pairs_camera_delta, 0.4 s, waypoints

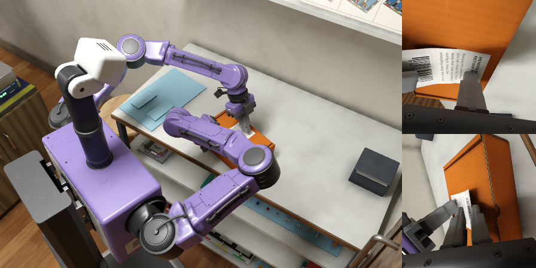R 85 10 1328, 76 22 61, -49 81 32, 13. L 159 -19 1368, 25 81 53, 75 -51 41, 0. Base. Camera 1131, 0 -64 -77

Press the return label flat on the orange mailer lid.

R: position x=-13 y=+0 z=-25 rotation rx=+0.0 ry=-0.1 rz=+0.0 | L: position x=+0 y=+2 z=+2 rotation rx=+0.0 ry=-0.2 rz=+0.2 | base forward=+0 left=+0 turn_left=+0.0
